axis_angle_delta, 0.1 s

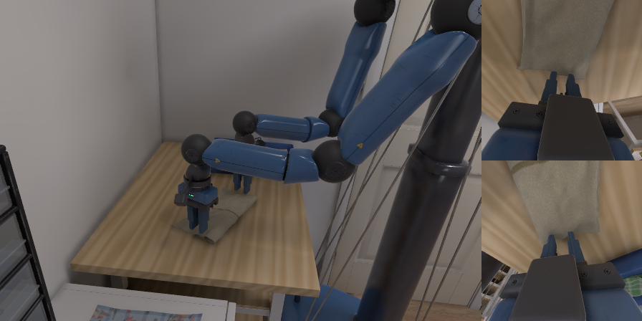R 436 -76 40, -3 1 -100, 86 -51 -3, 25. L 557 136 41, -3 2 -100, -86 50 3, 21. Base. Camera 480 828 583, -3 -90 -44, -100 0 6

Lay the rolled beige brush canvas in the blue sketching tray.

right position: 0.1 0.2 -0.5
left position: -0.1 -0.1 -0.5; gripper: 2.4
base: 0.0 0.0 0.0
